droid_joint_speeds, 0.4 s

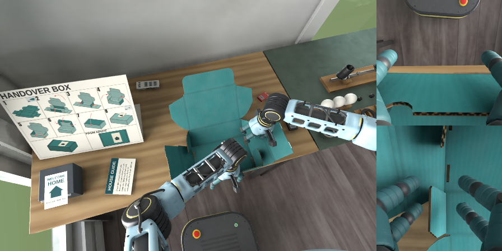R joints 56 33 -82 84 62 -76 -42, 474 -150 854, 1 0 -100, -7 100 0, 41, tips 19 -29 131, 19 29 131, -19 29 131, -19 -29 131. L joints 36 12 -75 82 47 -87 -22, 337 0 799, -18 -1 -98, -6 100 0, 93, tips 18 54 131, 19 -55 131, -19 -55 131, -19 56 131. Torso joints 806. Base. Camera 221 182 1607, 41 -10 -91, -19 -98 2

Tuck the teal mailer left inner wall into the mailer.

[0.00, -0.02, 0.00, -0.03, 0.00, 0.00, -0.01, 0.63, 0.000, 0.000, 0.000, 0.000, 0.000, 0.000, 0.000, 0.000, 0.000, 0.000, 0.000, 0.000, 0.00, 0.00, 0.00, 0.00, 0.00, 0.00, 0.00, 0.16, 0.003, 0.002, -0.002, 0.000, 0.000, 0.000, 0.000, 0.002, 0.003, 0.000, -0.003, 0.000, 0.000, 0.000, 0.000, 0.000]
